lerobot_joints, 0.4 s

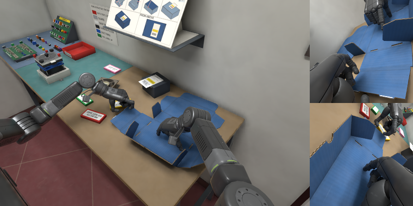R joints 78 25 -85 73 101 -54 -50, 543 -27 12, 7 1 -100, 6 100 2, 73, tips 15 -15 122, 15 104 124, 6 44 74, -10 40 66, -22 39 60. L joints 37 36 -17 85 77 -70 -44, 555 237 28, 14 -20 -97, -56 79 -25, 30, tips 16 -16 107, 16 -78 108, 6 -43 75, -10 -41 66, -22 -39 59. Torso joints 251. Base. Camera 121 -313 643, 59 49 -64, 62 -79 -3
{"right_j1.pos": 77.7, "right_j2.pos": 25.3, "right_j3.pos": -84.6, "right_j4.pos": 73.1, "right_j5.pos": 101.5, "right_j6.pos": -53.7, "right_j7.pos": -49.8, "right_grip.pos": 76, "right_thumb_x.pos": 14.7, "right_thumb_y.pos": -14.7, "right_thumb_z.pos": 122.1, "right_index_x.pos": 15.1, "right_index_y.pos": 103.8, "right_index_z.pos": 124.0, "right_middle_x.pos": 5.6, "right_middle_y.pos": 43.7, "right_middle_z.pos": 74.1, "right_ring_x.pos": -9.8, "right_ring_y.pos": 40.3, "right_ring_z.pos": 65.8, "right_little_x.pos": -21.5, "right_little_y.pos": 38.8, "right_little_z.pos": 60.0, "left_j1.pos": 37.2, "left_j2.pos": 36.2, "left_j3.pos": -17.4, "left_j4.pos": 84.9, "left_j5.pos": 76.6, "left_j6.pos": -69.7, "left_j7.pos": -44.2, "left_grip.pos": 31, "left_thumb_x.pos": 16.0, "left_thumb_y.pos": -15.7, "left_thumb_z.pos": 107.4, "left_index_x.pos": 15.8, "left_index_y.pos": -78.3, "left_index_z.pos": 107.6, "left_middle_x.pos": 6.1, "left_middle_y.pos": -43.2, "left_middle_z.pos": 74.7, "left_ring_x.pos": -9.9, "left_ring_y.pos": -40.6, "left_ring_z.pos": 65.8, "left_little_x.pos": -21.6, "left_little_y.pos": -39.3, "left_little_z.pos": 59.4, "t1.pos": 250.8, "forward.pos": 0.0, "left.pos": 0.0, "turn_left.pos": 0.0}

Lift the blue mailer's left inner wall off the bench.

{"right_j1.pos": 76.4, "right_j2.pos": 24.7, "right_j3.pos": -85.3, "right_j4.pos": 71.7, "right_j5.pos": 101.1, "right_j6.pos": -53.5, "right_j7.pos": -50.8, "right_grip.pos": 61, "right_thumb_x.pos": 14.8, "right_thumb_y.pos": -0.7, "right_thumb_z.pos": 125.9, "right_index_x.pos": 16.4, "right_index_y.pos": 91.3, "right_index_z.pos": 127.1, "right_middle_x.pos": 5.6, "right_middle_y.pos": 43.7, "right_middle_z.pos": 74.2, "right_ring_x.pos": -9.8, "right_ring_y.pos": 40.3, "right_ring_z.pos": 65.7, "right_little_x.pos": -21.3, "right_little_y.pos": 38.8, "right_little_z.pos": 60.1, "left_j1.pos": 35.0, "left_j2.pos": 33.7, "left_j3.pos": -18.2, "left_j4.pos": 84.3, "left_j5.pos": 75.4, "left_j6.pos": -66.1, "left_j7.pos": -45.6, "left_grip.pos": 31, "left_thumb_x.pos": 16.0, "left_thumb_y.pos": -15.6, "left_thumb_z.pos": 107.5, "left_index_x.pos": 16.4, "left_index_y.pos": -78.4, "left_index_z.pos": 107.8, "left_middle_x.pos": 6.1, "left_middle_y.pos": -43.2, "left_middle_z.pos": 74.8, "left_ring_x.pos": -10.0, "left_ring_y.pos": -40.6, "left_ring_z.pos": 65.4, "left_little_x.pos": -21.3, "left_little_y.pos": -39.4, "left_little_z.pos": 59.1, "t1.pos": 249.9, "forward.pos": 0.0, "left.pos": -0.2, "turn_left.pos": 0.0}
